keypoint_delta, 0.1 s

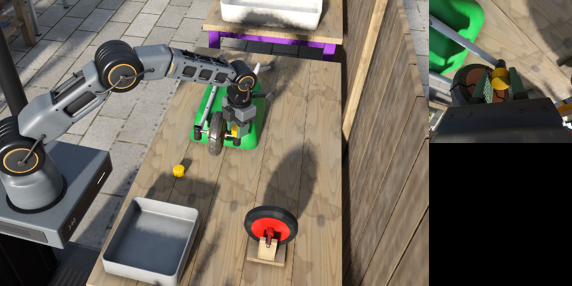R 77 867 1006, 0 100 0, 59 0 -80, 34. Camera 1026, 1 68 74, 100 -1 0

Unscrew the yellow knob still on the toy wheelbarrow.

R500499500493500477507500524
